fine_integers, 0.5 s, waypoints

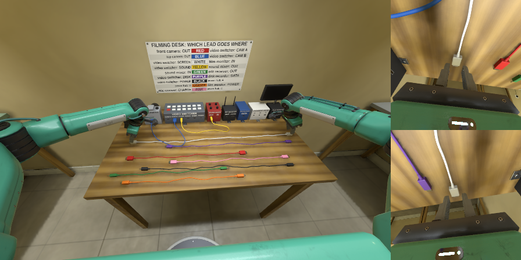R 654 -601 40, -2 -42 -91, 100 -2 -1, 28. L 651 303 40, 0 42 -91, -100 0 0, 28. Base. Head -4 43. Camera 139 -7 561, 73 -5 -69, -7 -100 0
65391,-60072,3988,20068,19612,-4544,2772,65123,30288,3992,-19795,19837,4403,2767,0,0,0,-704,7507

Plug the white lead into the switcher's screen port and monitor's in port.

65337,-60092,1913,20108,19584,-4550,2772,65134,30174,1923,-19787,19824,4372,2767,-4,-2,0,-706,7506
